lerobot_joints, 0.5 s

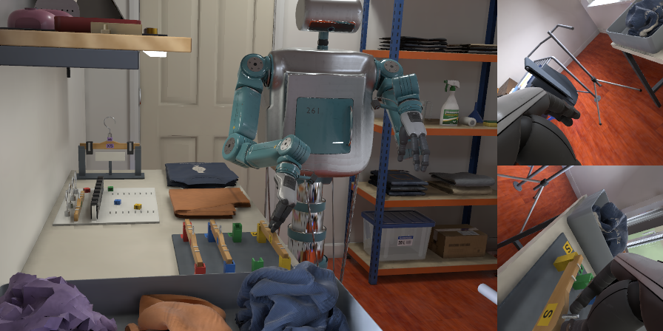R joints 34 13 -28 85 -11 -81 20, 573 -255 97, -1 -40 -92, 100 -6 1, 5, tips 15 31 125, 16 57 126, 7 44 68. L joints 47 4 -25 103 6 -106 26, 545 118 266, 0 0 -100, -100 0 0, 96, tips 15 12 123, 21 -106 124, 4 -106 125. Torso joints 375. Base. Camera 1902 -547 548, -96 16 -21, 15 99 4
{"right_j1.pos": 34.5, "right_j2.pos": 13.5, "right_j3.pos": -27.8, "right_j4.pos": 84.9, "right_j5.pos": -10.7, "right_j6.pos": -80.8, "right_j7.pos": 20.2, "right_grip.pos": 5, "right_thumb_x.pos": 14.7, "right_thumb_y.pos": 30.5, "right_thumb_z.pos": 124.8, "right_index_x.pos": 15.8, "right_index_y.pos": 57.2, "right_index_z.pos": 126.0, "right_middle_x.pos": 6.6, "right_middle_y.pos": 44.2, "right_middle_z.pos": 68.5, "left_j1.pos": 47.2, "left_j2.pos": 4.2, "left_j3.pos": -24.5, "left_j4.pos": 102.9, "left_j5.pos": 6.5, "left_j6.pos": -106.3, "left_j7.pos": 25.9, "left_grip.pos": 100, "left_thumb_x.pos": 15.1, "left_thumb_y.pos": 12.0, "left_thumb_z.pos": 123.1, "left_index_x.pos": 21.2, "left_index_y.pos": -105.6, "left_index_z.pos": 124.2, "left_middle_x.pos": 4.1, "left_middle_y.pos": -106.2, "left_middle_z.pos": 125.3, "t1.pos": 374.7, "forward.pos": 0.0, "left.pos": 0.0, "turn_left.pos": 0.0}

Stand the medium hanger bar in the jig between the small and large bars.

{"right_j1.pos": 34.7, "right_j2.pos": 13.7, "right_j3.pos": -27.5, "right_j4.pos": 86.0, "right_j5.pos": -10.4, "right_j6.pos": -81.9, "right_j7.pos": 19.6, "right_grip.pos": 9, "right_thumb_x.pos": 14.7, "right_thumb_y.pos": 30.0, "right_thumb_z.pos": 124.3, "right_index_x.pos": 14.6, "right_index_y.pos": 64.7, "right_index_z.pos": 125.7, "right_middle_x.pos": 6.6, "right_middle_y.pos": 43.5, "right_middle_z.pos": 73.5, "left_j1.pos": 47.2, "left_j2.pos": 4.2, "left_j3.pos": -24.5, "left_j4.pos": 103.0, "left_j5.pos": 6.4, "left_j6.pos": -106.3, "left_j7.pos": 25.9, "left_grip.pos": 100, "left_thumb_x.pos": 15.1, "left_thumb_y.pos": 12.0, "left_thumb_z.pos": 123.1, "left_index_x.pos": 21.2, "left_index_y.pos": -105.6, "left_index_z.pos": 124.2, "left_middle_x.pos": 4.1, "left_middle_y.pos": -106.2, "left_middle_z.pos": 125.3, "t1.pos": 374.7, "forward.pos": 0.0, "left.pos": 0.0, "turn_left.pos": 0.0}
